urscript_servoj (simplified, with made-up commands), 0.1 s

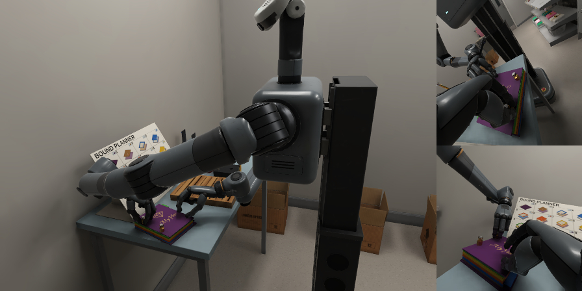R joints 8 43 -74 112 -65 -50 128, 398 25 57, 47 50 -73, 86 -5 51, 18, tips 17 30 123, 25 65 125, 6 65 125, -13 40 66. L joints 62 29 -71 44 -76 98 44, 527 99 50, 0 -1 -100, 94 35 -1, 4, tips 18 -37 123, 24 -55 124, 6 -59 125, -13 -41 58. Torso joints 732. Base. Camera -21 820 639, 31 -88 -35, -95 -31 -5
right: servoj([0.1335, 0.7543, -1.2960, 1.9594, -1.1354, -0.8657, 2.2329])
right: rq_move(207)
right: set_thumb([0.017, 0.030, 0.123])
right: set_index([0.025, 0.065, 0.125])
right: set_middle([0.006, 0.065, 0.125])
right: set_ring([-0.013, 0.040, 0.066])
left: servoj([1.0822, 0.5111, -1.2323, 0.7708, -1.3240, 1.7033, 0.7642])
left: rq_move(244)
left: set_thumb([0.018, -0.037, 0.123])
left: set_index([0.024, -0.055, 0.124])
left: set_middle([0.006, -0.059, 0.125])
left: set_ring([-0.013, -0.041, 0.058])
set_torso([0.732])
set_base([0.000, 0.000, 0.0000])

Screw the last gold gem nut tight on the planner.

right: servoj([0.1334, 0.7379, -1.3041, 1.9338, -1.1387, -0.8623, 2.2394])
right: rq_move(134)
right: set_thumb([0.014, 0.003, 0.125])
right: set_ring([-0.013, 0.040, 0.067])
left: servoj([1.1023, 0.4901, -1.2522, 0.7397, -1.3398, 1.7339, 0.6956])
left: rq_move(255)
left: set_thumb([0.020, -0.063, 0.111])
left: set_index([0.023, -0.041, 0.119])
left: set_middle([0.006, -0.044, 0.117])
set_base([0.000, 0.000, -0.0005])
